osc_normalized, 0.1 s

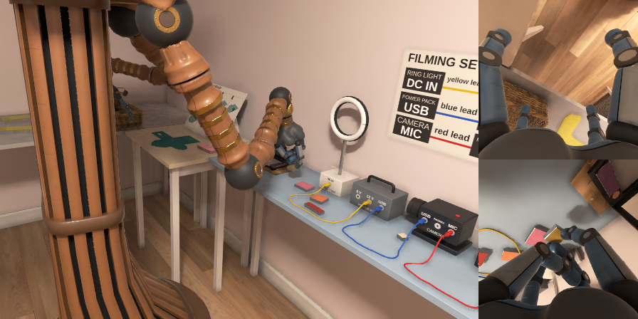R 674 27 87, 33 1 -94, 94 6 33, 0, tips 0 33 116, 20 0 181, 0 -6 152, -21 0 181. L 72 831 107, 0 0 -100, 0 -100 0, 195, tips 0 110 179, 110 0 179, 0 -110 179, -110 0 179. Camera -146 -1084 599, 43 83 -35, 90 -44 5

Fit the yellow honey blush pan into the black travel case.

[0.009, 0.143, 0.001, -0.001, 0.002, 0.019, 0.99, 0.000, 0.000, 0.000, 0.000, 0.000, 0.000, 0.000, 0.000, 0.000, 0.000, 0.000, 0.000, 0.000, 0.000, 0.000, 0.000, 0.000, 0.000, -1.00, 0.000, 0.000, 0.000, 0.000, 0.000, 0.000, 0.000, 0.000, 0.000, 0.000, 0.000, 0.000]
